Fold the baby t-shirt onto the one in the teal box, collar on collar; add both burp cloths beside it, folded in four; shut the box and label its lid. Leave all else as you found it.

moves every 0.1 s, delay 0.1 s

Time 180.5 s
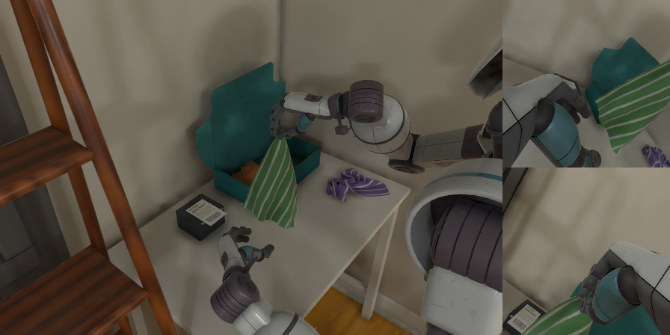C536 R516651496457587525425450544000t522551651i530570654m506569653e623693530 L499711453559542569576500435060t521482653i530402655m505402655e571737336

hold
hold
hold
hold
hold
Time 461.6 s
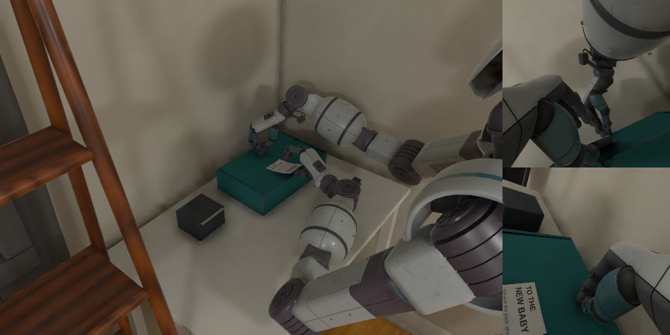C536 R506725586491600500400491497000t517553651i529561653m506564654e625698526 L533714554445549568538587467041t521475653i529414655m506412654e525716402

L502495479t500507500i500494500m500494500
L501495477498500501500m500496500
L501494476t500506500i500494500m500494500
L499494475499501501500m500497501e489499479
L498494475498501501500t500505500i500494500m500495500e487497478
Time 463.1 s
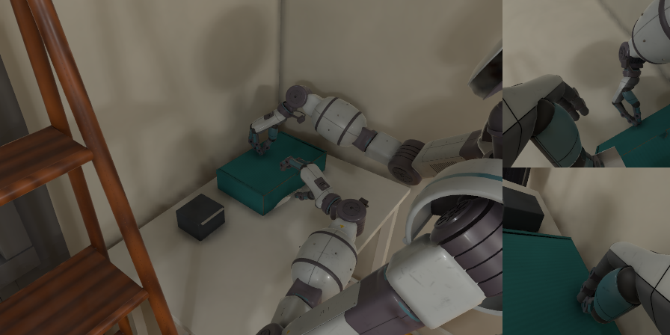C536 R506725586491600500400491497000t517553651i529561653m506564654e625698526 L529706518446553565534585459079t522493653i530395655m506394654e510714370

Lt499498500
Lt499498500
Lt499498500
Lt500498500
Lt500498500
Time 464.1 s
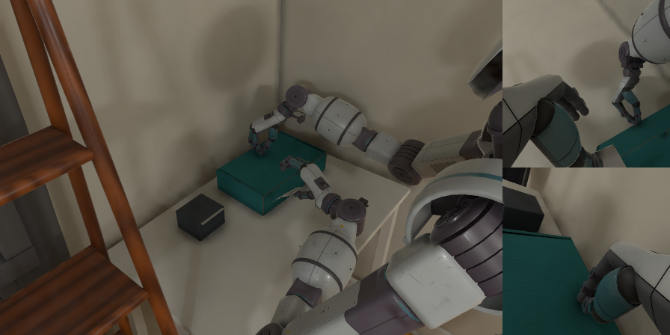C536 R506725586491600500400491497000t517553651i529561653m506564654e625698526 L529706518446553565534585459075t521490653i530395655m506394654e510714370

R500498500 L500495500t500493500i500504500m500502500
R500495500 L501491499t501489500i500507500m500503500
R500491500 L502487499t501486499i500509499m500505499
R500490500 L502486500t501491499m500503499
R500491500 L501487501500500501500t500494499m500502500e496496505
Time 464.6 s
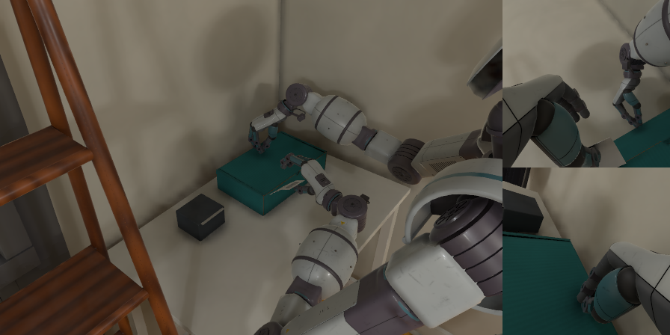C536 R506722586491600500401491497000t517553651i529561653m506564654e624697527 L530701518446553565534585459053t522475653i530404654m506399654e510713371

R500493500 L501491501t500499500
R500493500 L501494501t500499500
R500494501500499500500t507518494 L501498503t500500501i500500501
R501494502500497501500t506510497i501494498m500496498 L500499506501499499500t500498500
R501495503499496502500t505502499i501499500m500498499 L498500510t499500500
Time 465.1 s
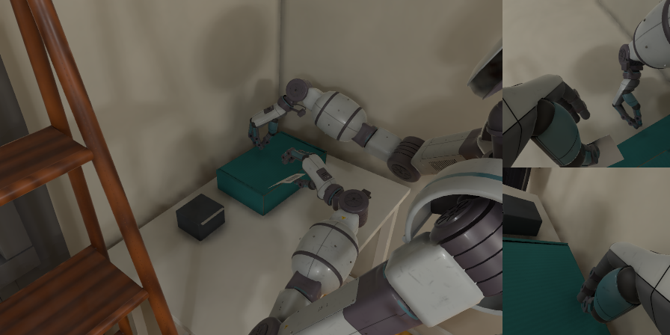C536 R506718587490600500401490496000t517553651i529561653m506564654e624696528 L530698519445553565534585460051t522474653i529405654m506400654e509713373

R502496504499496502500t503497500i501502501m499500500 L497501514t500499500i500501500
R502496505500496502500t503497500i500502500 L495500518500499499500t500501500i500500499e501499516
R502496506500496502500i500502500m500499500 L495500521501499499500t500499500i500501500e501498519
R502495507499495502500 L494500523t500501500i500499500
R502496507499495502500 L494500523501499500500t500499500i500501500
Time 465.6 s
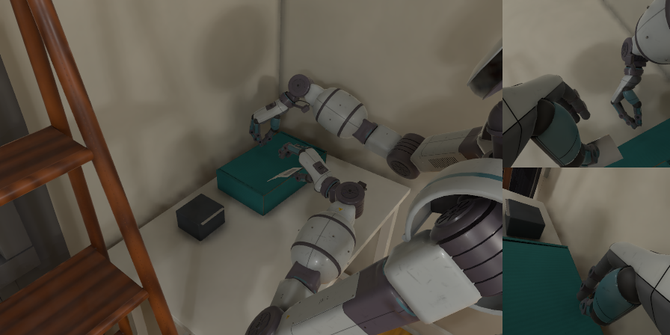C536 R507716589487599498402487488000t519550651i531564654m505564654e624694529 L528698528445553565536585461050t522473653i529405654m506400654e510713380

R502497506500496502500t502505499i500496499m501498499 L494500523501499499500t500501500i500499500
R502497505500496502500t503514495i499491496m501495497 L495500523t500499500i500501500
R502496505500496502500t502513496i499491497m501496498 L494500522t500501500i500499500e501496519
R501497505500497502500t501504499i500497499m500499499 L495500520501499500500t500499500i500501500e501495518
R501498504499497502500t501498501i500501501m500501501 L495501519t500501500i500499500
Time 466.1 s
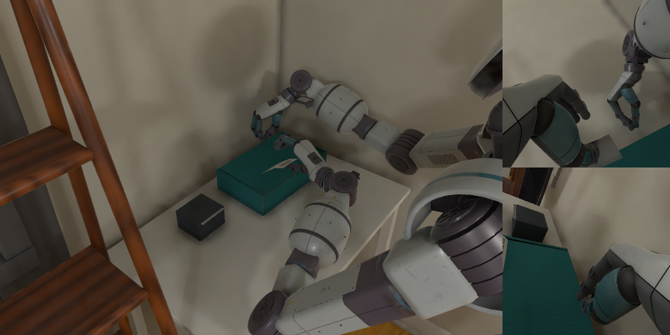C536 R508714592483598497403483481000t519552651i531563654m506563654e623692531 L526697540445552565537585463051t522473653i529405654m506400654e513712390

R500498503499497501500m500501500 L496501518t500499500i500501500
R501498503500497501500t501498500 L496501518t500501500i500499500
R500498503500497501500t501499500 L496501518t500499500i500501500
R500497504499497501500t501500500m500499500 L496501518t500501500i500499500
R500497504499498501500t501506498i500496498m500498499 L495502518t500499500i500501500e500495514
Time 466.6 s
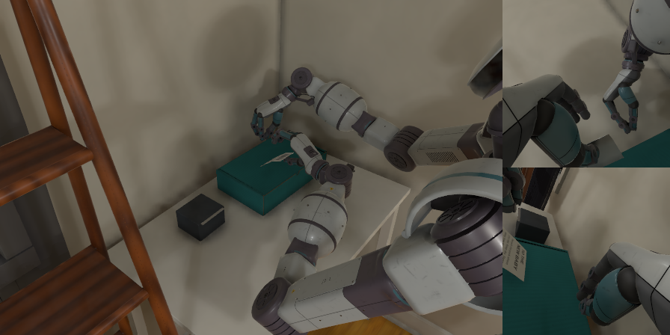C536 R508712594481598495405480475000t520549652i531564655m506564654e621689533 L523698551444552565537585463050t522473653i529405654m506400654e516710399

R500498503500498501500t502514495i499490496m500495498 L496502518t500501500i500499500
R500499503500497501500t502513496i499492496 L496503518t500499500i500501500
R500497503499497502500t501504499i499497499m501499500 L496503518t500501500i500499500
R500497503499498502500t501498501i500501501m501501501 L496503518t500499500i500501500
R500498502500498501500i500501500 L496504518t500501500i500499500
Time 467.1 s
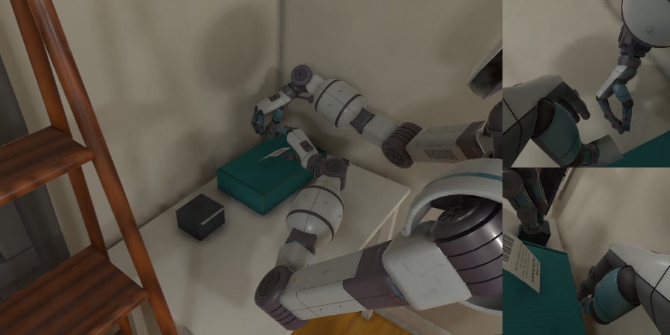C536 R508711595478597493407477471000t520552651i531563654m506563654e620687534 L522699560444552565537585463051t522473653i529405654m506400654e517709406

R500498502500497501500 L496504518t500499500i500501500e502494515
R500499503500497501500 L496503518500500499500t500501500i500499500
R499500503500497501500 L495504518t500499500i500501500
R499499502499497501500 L496505518t500501500i500499500
R499499502499498501500i500499500 L496504518t500499500i500501500
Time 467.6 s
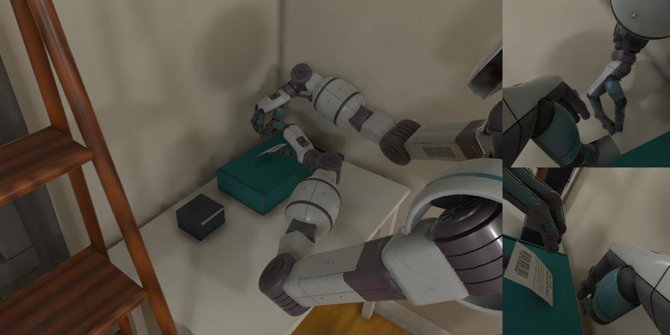C536 R508711597477597492409475467000t520550652i531565654m506563654e618685534 L520701569445553565538585463050t522473653i529405654m506400654e519706413

R499498502500498501500 L497503515t500501500i500499500
R500500501500498501500i499498500 L498502511t500498500i500501500
Rt501501500 L498502506m500501500
R500500500 Lt501487498i500512499m500511499
Li500512498m500512499
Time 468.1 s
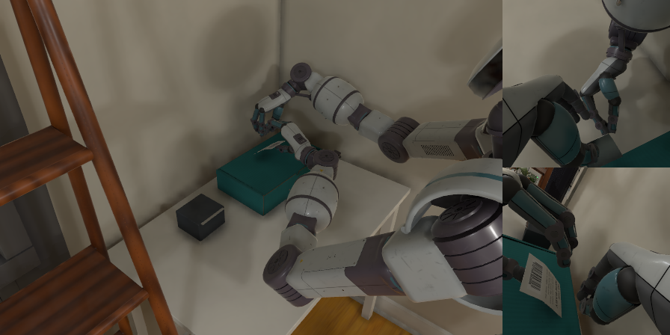C536 R508710597475596490410474464000t520550652i531564655m506563654e617683535 L518703576445553565538585463047t522471653i529406654m506401654e522705419

Lt500489497i500511498m500511499
Lt500492498i500507499m500508499
Ri500498499 Lt500494499i500506500m500506500
Lt500495500i500505500m500505500
Lt500495500i500505500m500505500
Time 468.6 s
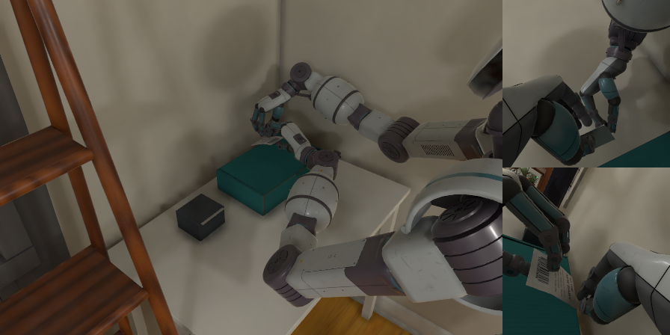C536 R508710597475596490410474464000t520550652i531564655m506563654e617683535 L519703576445553565538585463016t523456650i529423653m506417653e522705419

Lt500495499i500505499m500505499
Lt500495499i500505499m500505500
Lt500495499i500504499m500504500
Li500503500m500503500
Lt500497500i500503500m500503500
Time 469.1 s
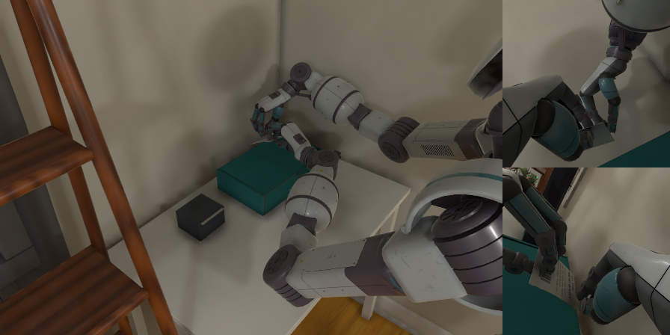C536 R508710597475596490410474464000t520550652i531564655m506563654e617683535 L519703576445553565538585463001t523449649i529430652m506424653e522705419

L501501500t500496500i500504500m500503500
L501502500499500499500t500497500
Rt501502500 L502504499497500497500t500499500i500502500m500502500e498498500
L502506499496500496500t499502501i500501500
L501508499496500495500t499504502i500499501m500500501
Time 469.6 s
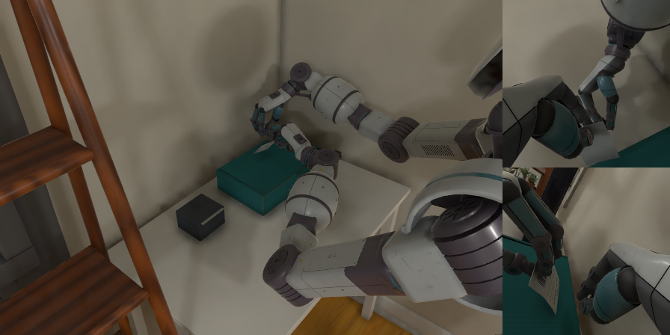C536 R508710597475596490410474464000t520550652i531564655m506563654e617683535 L519704575446556563540583461000t523448650i529431653m506427653e522705419

L501509499496500495500t499504502
L500508500496500496500t499504502i500499501m500500501
L500508501496500496500t499508502i500496501m500499501
L499509501497500496500t500510501i500494501m500497500
L499507500497500497500t500509500m500497500
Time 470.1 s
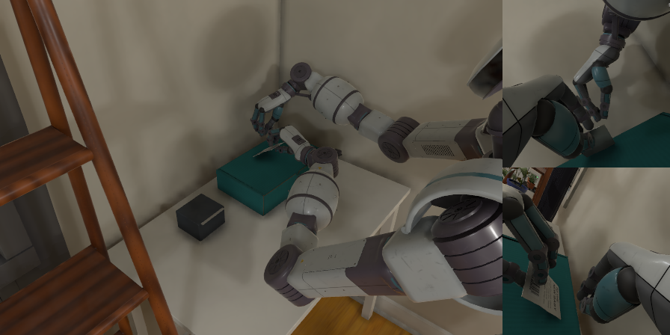C536 R508710597475596490410474464000t520550652i531564655m506563655e617683535 L520709575451564559546576455009t521457653i529427654m506426655e523705419

Lt500506500
hold
hold
Lt500499500
hold
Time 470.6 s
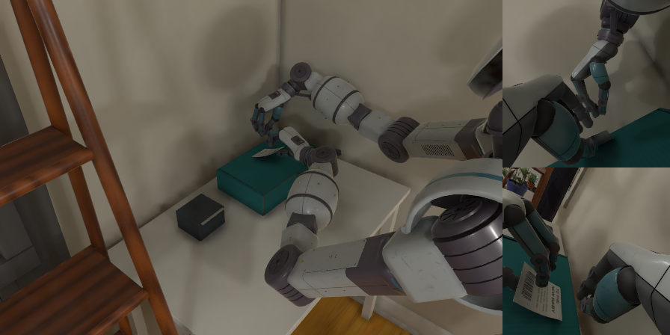C536 R508710597475596490410474464000t520550652i531564655m506563655e617683535 L519711575452566557548575454020t521464653i529424655m506424654e523705419

L500502500499500499500t500498500
L500504499t500498500
L501507498499500498500t500498500
L501508498498500497500
L501507499498500497500t500498500
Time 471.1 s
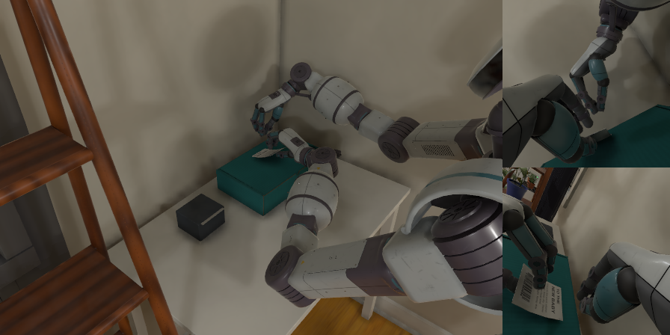C536 R508710597475596490410474464000t520550652i531564655m506563655e617683535 L520713574454569556550572452017t521461653i529424655m506424654e523706419

L501507499498500498500
L501508498498500498500
L501507498
L501506499499500499500
L501506499499500499500
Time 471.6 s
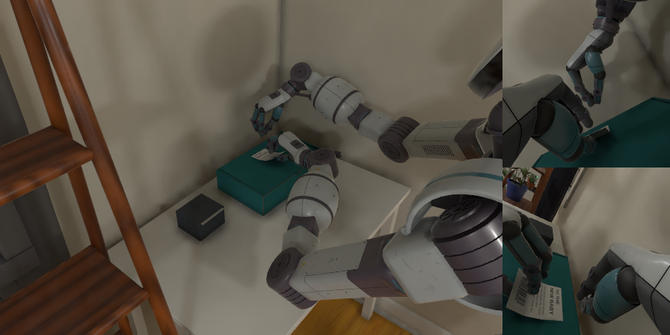C536 R508710597475596490410474464000t520550652i531564655m506563655e617683535 L520717574456572554552569450016t521460653i529424655m506424654e524707418

L501503499
L501502499
L501501500t500501500
hold
L500500500
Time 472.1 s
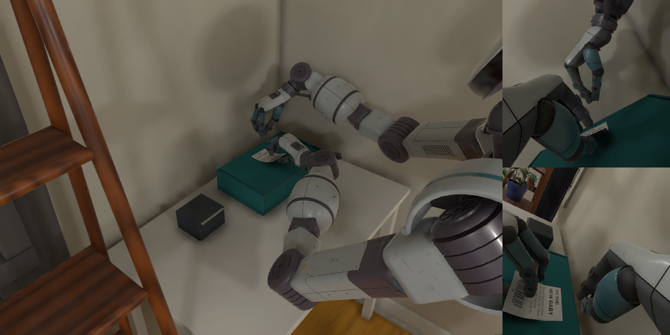C536 R508710597475596490410474464000t520550652i531564655m506563655e617683535 L521718573456572554552569450016t521460653i529424655m506424654e525707418

hold
hold
hold
R500503496
R499506492
R499509487
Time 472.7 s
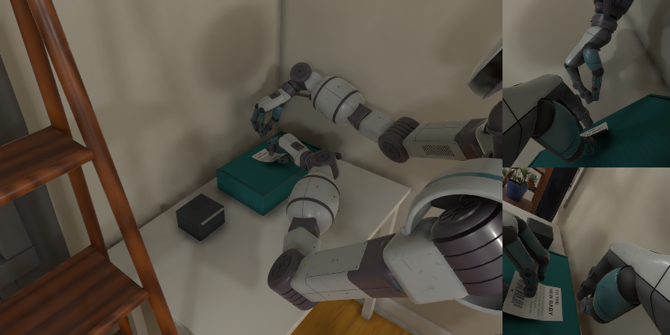C536 R508711596475596490410474464000t520550652i531564655m506563655e617684534 L521718573457572554552569450016t521460653i529424655m506424654e525708418

R499510484
R500512484
R499512487
R499511490
R499510492
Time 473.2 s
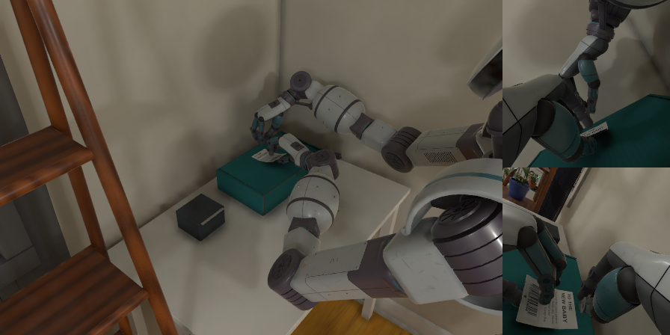C536 R507716589476597491410474464000t520550652i531564655m506563655e620690531 L521718573457572554552569450016t521460653i529424655m506424654e525708418

R500510495
R500510498
R500509499
R499508499
R499508499
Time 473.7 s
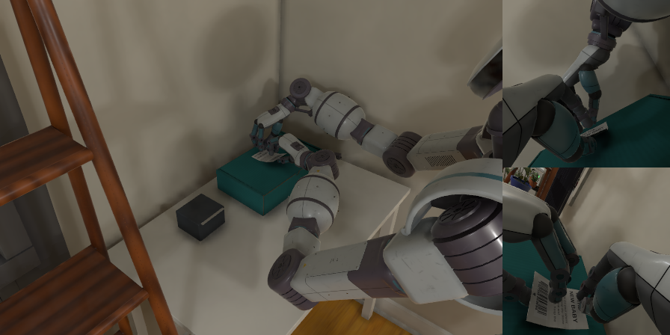C536 R507721587475596490410474464000t520550652i531564655m506563655e621693529 L521718573456572554552569450016t521460653i529424655m506424654e525707418

R499506500
R500505500
R500504500
R500504500t501504499i499496499m500499499
R500505500t501505498i499495498
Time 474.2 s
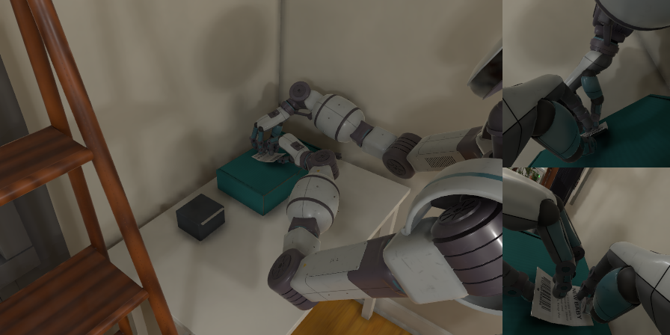C536 R507724587475596490410474464000t520551652i531564655m506563655e620694529 L521718573456572554552569450016t521460653i529424655m506424654e525707418

Rt502513495i499490495m500495497
Rt503519492i499485493m500493496 Lt500499500
hold
Rt502511495i499491496m500496498
Rt501503499i499496499m500499500
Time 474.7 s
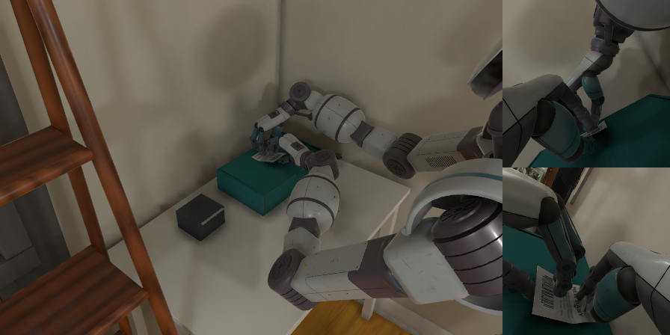C536 R507725587475596491410474464000t520554651i532563654m506562653e620694528 L521718573457572554552569450016t521460653i529424655m506424654e525708418

Rt500496501i500501501m500501501 Lt501500500
hold
Rt501505498i500494498m500497499 L500500500500500499500
Rt502514494i499488495m501494497 L499500501499500498500t500501500
Rt502517493i499487494m501493497 L499500501498501497500
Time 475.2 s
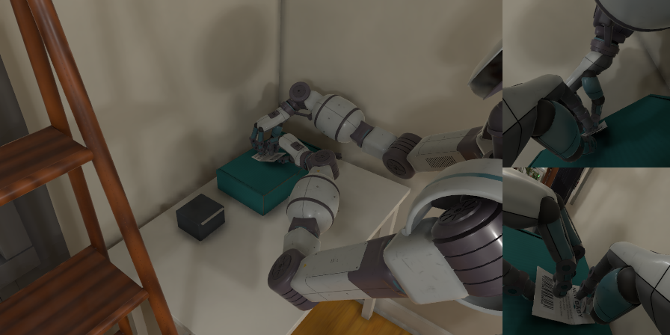C536 R507724587475596491410474464000t520552651i532564655m506563654e620694528 L521718573457573554553569450015t522460653i529424655m506424654e525708418

L498500501497501495500
Rt501508496i498494497m500497498 L498501501496500492500e496495504
Rt500501499i498500500m500499499 L498500501495500492500
Rt499494501i498504501m499502500 L498500501495500492500
L498501501496500492500
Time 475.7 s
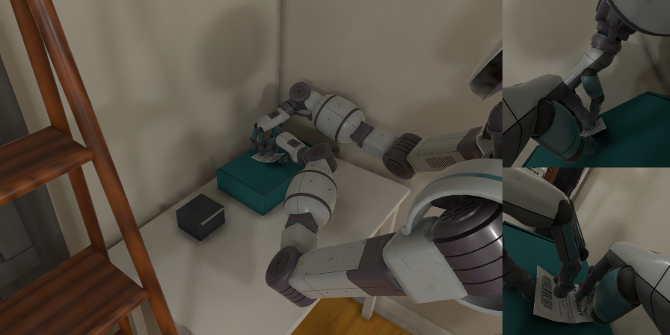C536 R507725587475596491410474464000t520554650i533563654m506562654e620694528 L520719573465580549559560445016t522461653i529424655m506424654e523706419

Rt500503499i499496499m500498500 L498500501496500492500
Rt501511495i499490496m501495498 L499500501496501492500
Rt502515494i499487495m501494497 L499500501496501492500
Rt501511495i499491496 L499502500495501492500
Rt502514494i498490495 L499501500496500492500
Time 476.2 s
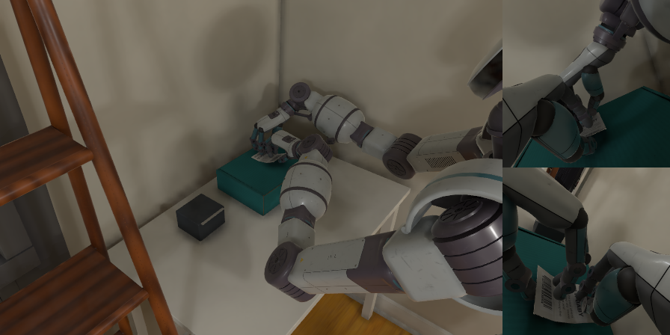C536 R507725587475596490410474464000t520554649i533562654m506562654e620694528 L520719573478588543566546440016t521461653i529424655m506424654e523704421

Rt502514495i497490496 L499500501496500492500
Ri496490496 L499501500496501492500t499500500
Rt503514495m501495497 L500500500497501494500
Rt503514495 L500501499498500497500
Ri497488495 L501500499499500498500
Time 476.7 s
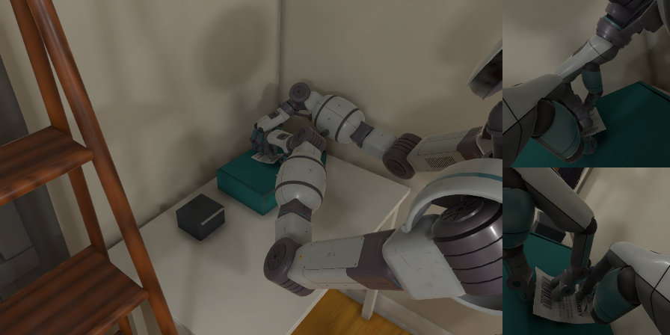C536 R507725587475596490410474464000t520556649i533562654m506562653e620694528 L520720573490593536571532437016t522460653i529424655m506424654e522702423

Rt503514495m500494497 L501500499499500499500
L501500499
Rt504515495i496487494 L501500499
hold
hold
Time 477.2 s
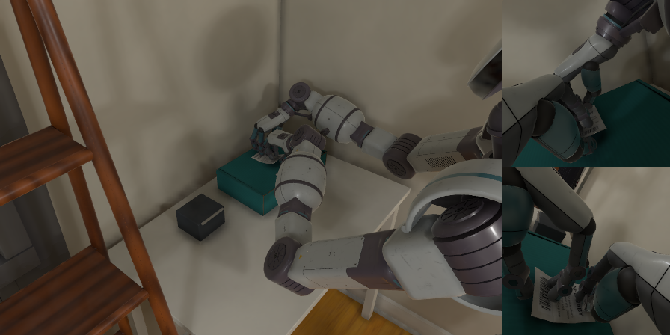C536 R507725587475596490410474464000t520557650i533562654m505563654e620694528 L521720572492594534571530436016t521460653i529424655m506424654e522702423

R499502500
hold
hold
hold
Rt504514494i498486494 L501501500
Rt503507497i498491496m501496498 L501501500499500499500
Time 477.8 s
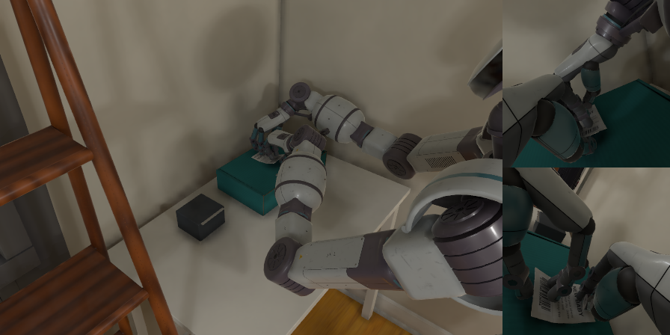C536 R507725587475596490410474464000t519557650i531563655m505563654e620694528 L521720572492594534571530436016t521460653i529424655m506424654e522702423

Rt502500499i499496498m500498499 L501500499e497497500
Rt502499500 L501500499
Rt503508497i499490496m500495498
Rt504515495i498486494m501493497 L502501499
hold
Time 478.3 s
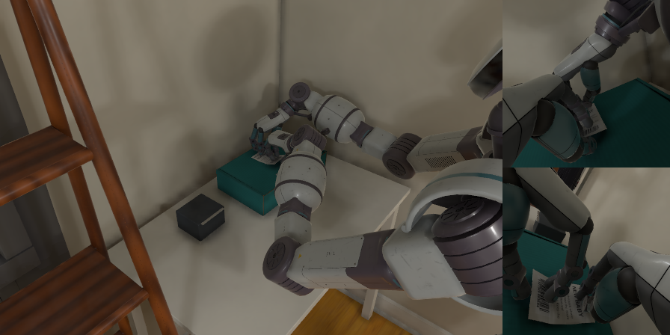C536 R506725587475596490410474464000t519556650i532563654m505564654e620694528 L521721572492594534571529436016t521460653i529424655m506424654e522702423

Rt505514495i497486494 L501501499499501499500
hold
Rm501493496
Rt505514494 L500500500
hold
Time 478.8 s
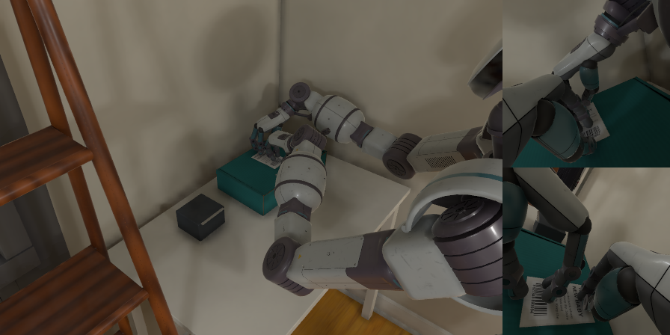C536 R506725587475596491410474464000t518557650i530564655m505564654e620694528 L522721571493594533571528435016t521460653i529424655m506424654e522702423

hold
L501497499
L501494498
L500490497
L499489495
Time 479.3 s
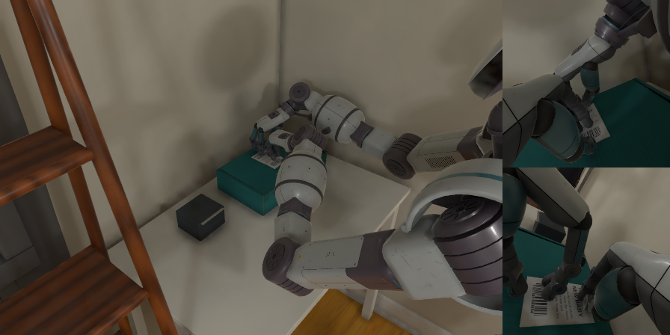C536 R506725587475596491410474464000t518557650i530564655m505564654e620694528 L522719570493594533571528435016t521460653i529424655m506424654e521701423

L497490493500502502500
L494494491500504504500
L490497489500506506500
R500502500500500499500 L486498486500508506500
L482498482499509507500e475494475
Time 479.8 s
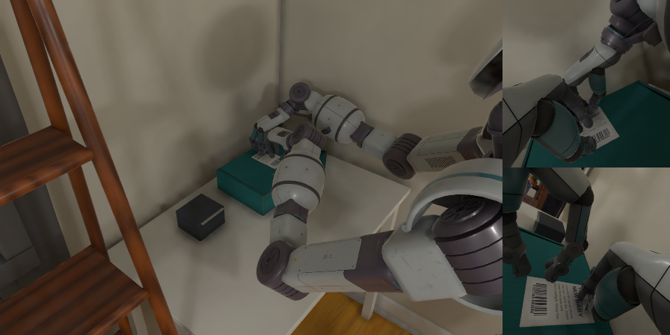C536 R506725587475596490410474464000t518557650i530564655m505564654e620694528 L520715567490594534566531432016t521460653i529424655m506424654e517701419

L479498480499509507500e474492473
L478499480500509507500e476493472
L479500481500509506500e478493472
L481501483500508506500
L482499486500507505500
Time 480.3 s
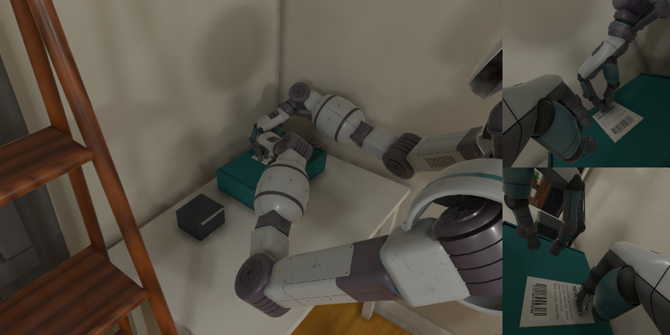C536 R507725587476597491410474464000t518557650i530564655m505564654e620694528 L509714557483592535549539422016t521460653i529424655m506424654e504698405

L482501488
L482501489
L483503490
L484502492500500500500
L483503492e492495490
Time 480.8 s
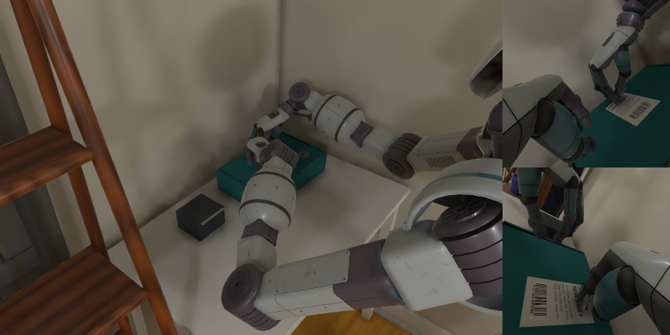C536 R507725587476597491410474464000t518557650i530564655m505564654e620694528 L499714551481591536543541419016t521460653i529424655m506424654e498696396

L483504493e492494490
L483505494
L483506495
L484507496
L484506497
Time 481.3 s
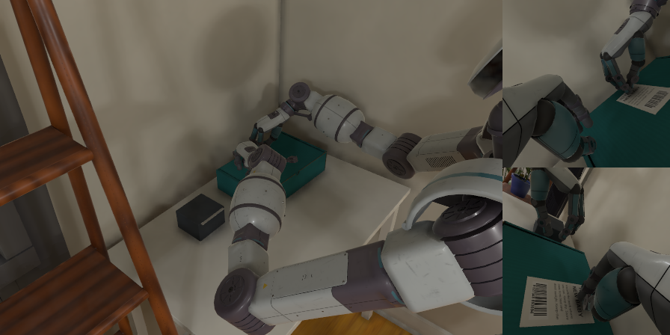C536 R507725587476597491410474464000t518557650i530564655m505564654e620694528 L490717547481591536543541419016t521460653i529424655m506424654e495694391

L487505497
L490504499
hold
L498501500
L500500500
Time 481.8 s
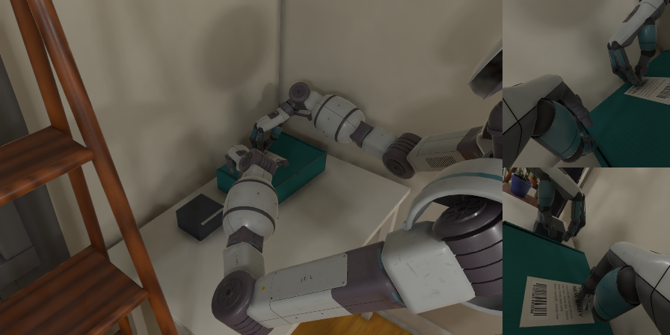C536 R507725587476597491410474464000t518557650i530564655m505564654e620694528 L484719546481591536543541419016t521460653i529424655m506424654e494693389

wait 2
L500502500
L500503500
L499505500
L499505500
L500506500
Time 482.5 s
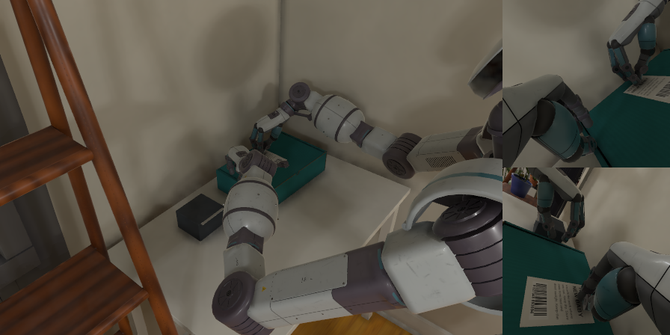C536 R507725587476597491410474464000t518557650i530564655m505564654e620694528 L484720546481591536543541419016t521460653i529424655m506424654e494694389

L500506500
L499507500
L499507501
L499508501
Lt501504501
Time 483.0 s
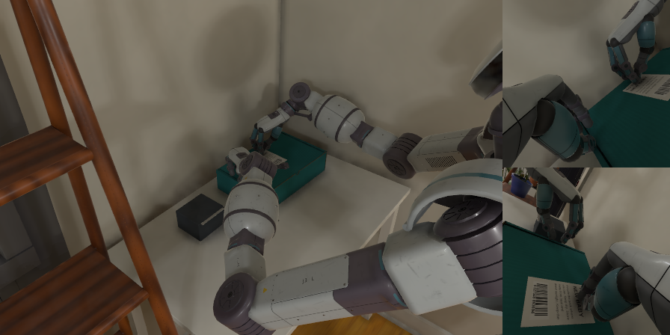C536 R507725587476597491410474464000t518557650i530564655m505564654e620694528 L484721546481591536543541419013t521457652i529424655m506424654e495694389

Lt501505502
L498507501t500507502
hold
Lt500508502
Lt500509502
R500502503 Lt499510502
R501502506
R502502510 Lt499511502
R503502511 Lt499512502
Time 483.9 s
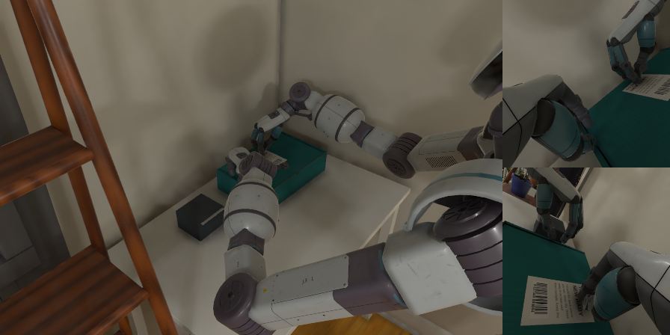C536 R507725587476597490410474464000t518557650i530564655m505564654e620693529 L484721546481591536543541419013t522457652i529424655m506424654e495694389

R502502511
R501502509 Lt499512503
R501502506 Lt499513503
R500502504
hold
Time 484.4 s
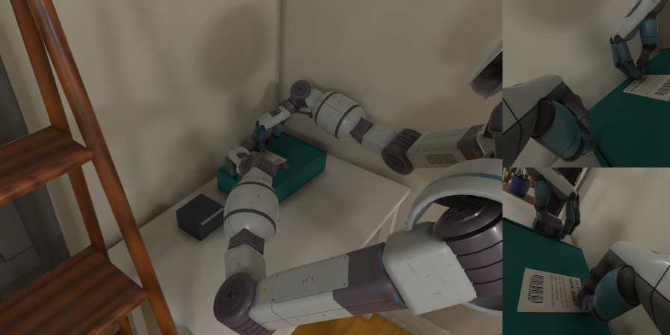C536 R508725591476597490410474464000t518558650i530564655m505564654e619691530 L484721546481591536543541419014t522458653i529424655m506424654e495694389

R498502501 Lt499514503
R497502500
R496502499 Lt499515502
R495502498t505511495i500487494m501494497
R495502496t504503499i500492497m501497499 Lt499515502
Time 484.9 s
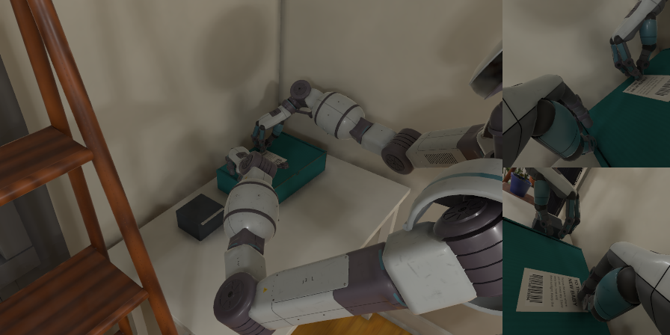C536 R508725591476597490410474464000t518557650i530564655m505564654e619691530 L484721546481591536543541419015t521459653i529424655m506424654e495694389

R494502495t503496501i500498499m500499500
R493502494t502493501i500501500m500501500 Lt499515503
R492503493 Lt499516503
R491503491m500501500
R490503489t502498501i500496500m500498500
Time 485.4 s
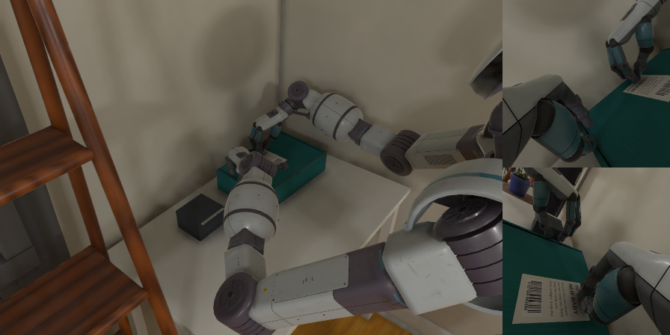C536 R505725589476597491410474464000t518553650i531564654m505565654e618691529 L484721546481591536543541419015t521459653i529424655m506424654e495694389

R489505487t503502501
R490505489t503503500i499497499
R493504492t503503500i499498498 Lt499517503
R495505496t503504499i499498498m501498499
R497505498t503505499i500499499
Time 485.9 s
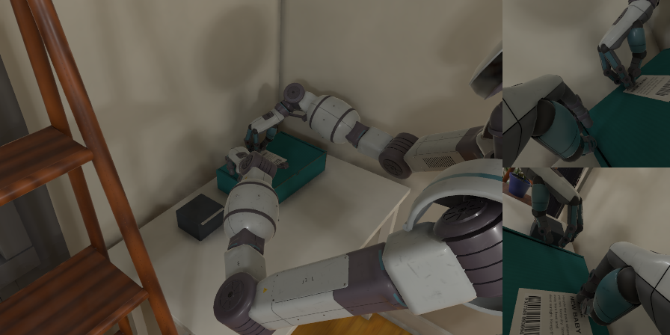C536 R501724584476597491410475464000t518551651i530561654m505564655e617693527 L484721546481591537542541419015t521459653i529424655m506424654e495694389

Rt503506498i500499498m501498498 Lt499517502
Rt503507497i500498498m500497498
Rt503506498i500496498m500496499
R500504498t502501500i500498500m500498500 L499508499t500518503
R502504496t502500500i500499500
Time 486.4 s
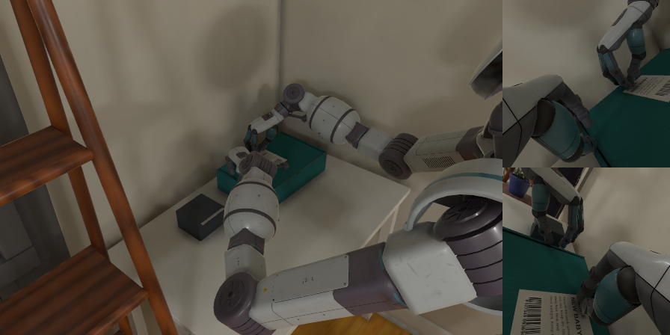C536 R501725583476597491410475464000t518552650i531562654m505563654e616693527 L484721546481591536542541419016t521460653i529424655m506424654e495694389

R506504494 L499506499
R508504492 L500506499t499517502
R508504492 L500505499
R506503494i500498499
R504503497
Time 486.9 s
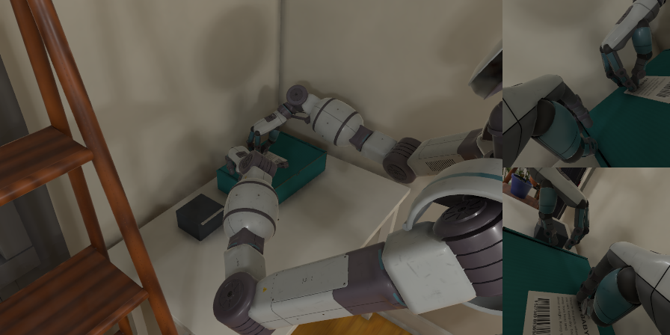C536 R504725580476597491410474464000t517551650i531562654m505563655e620697526 L484720546481591536543541419021t522465654i529424655m506424654e495694389

R503503501 L498507500t498510501
R504503504 Lt498508501
R506503507i499499500m500499499 Lt498507501
R508503510t502501500 Lt498505501
R508503512t502502500i500498499m500498499 Lt498504501
